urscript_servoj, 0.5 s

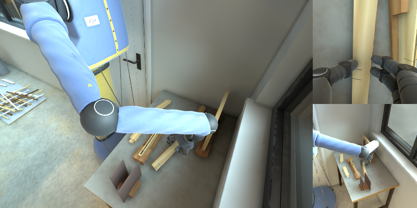R joints 72 18 -101 72 -81 8 -31, 710 -56 44, -38 4 -92, -92 10 39, 27, tips 0 -27 175, 15 23 178, -15 23 178. Torso joints 924. Base. Camera 921 -528 929, -42 55 -72, 79 62 2
servoj([1.2600, 0.3164, -1.7555, 1.2505, -1.4091, 0.1479, -0.5342])
rq_move(210)
set_thumb([0.000, -0.027, 0.175])
set_index([0.015, 0.023, 0.178])
set_middle([-0.015, 0.023, 0.178])
set_torso([0.924])
set_base([0.000, 0.000, 0.0000])

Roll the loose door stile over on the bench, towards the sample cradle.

servoj([1.3293, 0.0843, -2.1121, 0.8236, -1.4742, 0.7211, -0.8252])
rq_move(235)
set_thumb([0.000, -0.013, 0.170])
set_index([0.015, 0.008, 0.173])
set_middle([-0.015, 0.008, 0.173])
set_base([0.000, 0.000, -0.0029])
